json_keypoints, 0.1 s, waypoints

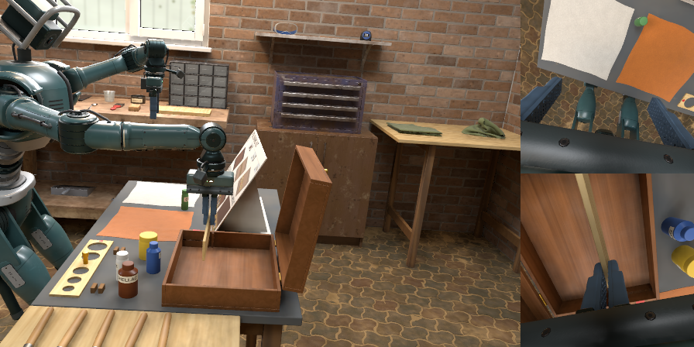R 580 -447 954, 1 0 -100, -99 11 -1, 5. L 406 92 1121, 0 0 -100, 0 -100 0, 110. Base. Camera 521 -1559 1404, 15 95 -28, 99 -14 7
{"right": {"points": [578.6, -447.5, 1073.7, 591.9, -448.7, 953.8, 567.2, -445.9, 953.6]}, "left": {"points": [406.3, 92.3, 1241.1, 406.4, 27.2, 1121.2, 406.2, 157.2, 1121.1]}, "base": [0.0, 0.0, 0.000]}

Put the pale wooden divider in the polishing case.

{"right": {"points": [578.5, -447.3, 1073.6, 589.2, -448.8, 953.7, 569.0, -446.6, 953.6]}, "left": {"points": [406.3, 92.3, 1241.3, 406.4, 27.2, 1121.4, 406.1, 157.2, 1121.3]}, "base": [0.0, -0.6, 0.001]}
